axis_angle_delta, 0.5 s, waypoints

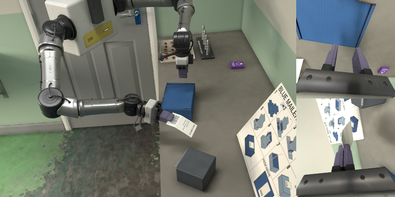R 679 -236 970, 96 20 -18, -17 -4 -98, 0. L 568 52 995, 0 1 -100, -44 90 1, 36. Base. Camera 1242 -997 1776, -53 61 -59, 80 59 -11

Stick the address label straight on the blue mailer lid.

right position: -7.7 10.7 0.0; rotation: 0.00 -0.02 1.00 7.1; gripper: 0.0
left position: 0.2 -0.5 0.0; rotation: -0.99 0.12 0.10 0.4; gripper: 3.6
base: 0.0 0.0 0.0
